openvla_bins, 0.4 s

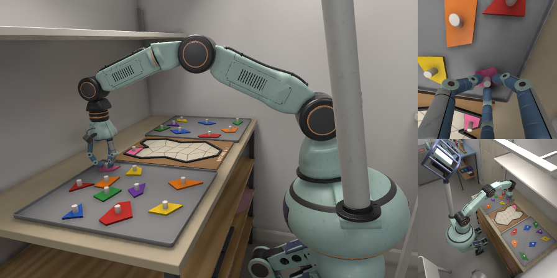R -347 79 958, 3 95 32, -81 -16 56, 21, tips 0 -18 146, 16 10 146, -16 9 147. Base. Camera 404, -4 -94 -33

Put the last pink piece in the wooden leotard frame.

128 129 128 128 128 128 0 128 132 128 125 125 128 132 125 128 128 128 128
